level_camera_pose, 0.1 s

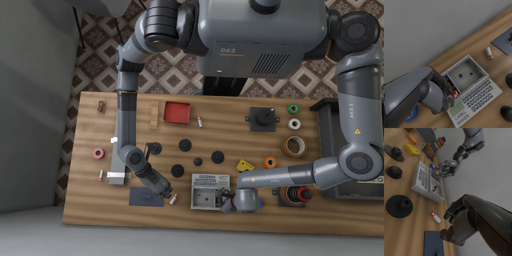R -125 1052 -18, -2 92 -39, 81 -21 -54, 25, tips 17 26 124, 25 67 125, 6 67 124, -13 40 67. L 125 1058 -32, -12 83 54, 14 -52 84, 8, tips 17 -35 123, 25 -59 125, 6 -59 124, -14 -43 56. Base. Camera 1129, 0 97 22, 100 0 0
R469763246498592461581479446025t500500500i500500500m500500500r500500500 L531765242488583554514448584008t500500500i500500500m500500500r500500500 B500500500

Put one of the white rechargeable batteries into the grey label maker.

R469763246498592461581479446024i500500499r500499500 L531765242488583554514447584000t503481493i499512496m500509496
